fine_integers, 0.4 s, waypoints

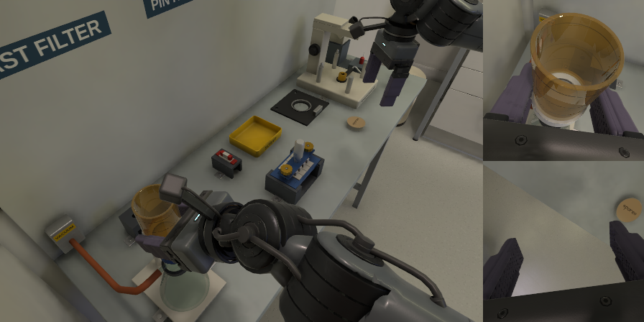R 464 28 1045, -1 6 -100, 86 -51 -4, 94. L 414 606 1061, 76 36 -54, 43 -90 0, 58. Base. Camera 143 650 1456, 57 -40 -72, -58 -81 -1
46369,2801,104520,-26825,-15252,-250,9400,41421,60578,106126,-25277,-5659,-13711,5835,0,0,0

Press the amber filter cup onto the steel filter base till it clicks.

46359,2805,104465,-26824,-15253,-245,9400,41394,60562,105821,-25266,-5653,-13734,5219,-2,3,1
